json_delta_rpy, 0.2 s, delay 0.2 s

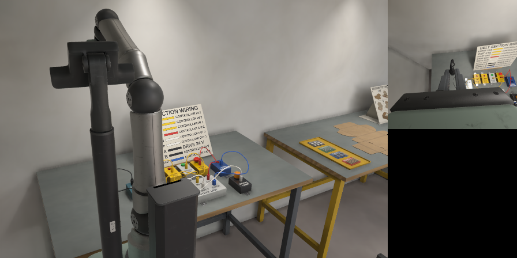R 515 0 600, 62 0 -79, 0 -100 0, 13. Base. Camera -748 308 882, 80 -46 -39, -49 -87 3

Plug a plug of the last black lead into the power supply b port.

{"arm": {"grip": 0.00}}
